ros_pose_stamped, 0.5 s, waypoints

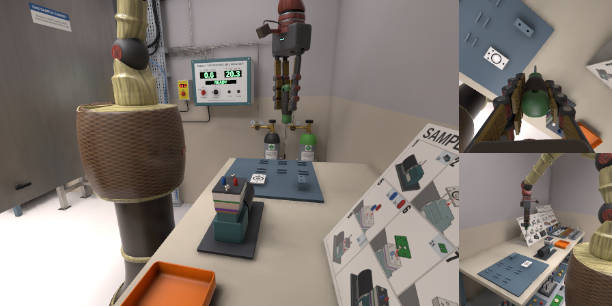R 560 -285 292, -1 0 -100, 47 -88 0, 30. Camera 426 -908 336, -4 96 -28, 100 3 -3
pose: {position: {x: 0.5601, y: -0.2854, z: 0.2924}, orientation: {x: -0.970, y: -0.244, z: 0.006, w: 0.000}}
gripper: {position: 0.0302}

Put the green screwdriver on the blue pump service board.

pose: {position: {x: 0.6252, y: -0.2019, z: 0.2471}, orientation: {x: -0.998, y: 0.064, z: 0.003, w: 0.003}}
gripper: {position: 0.0001}
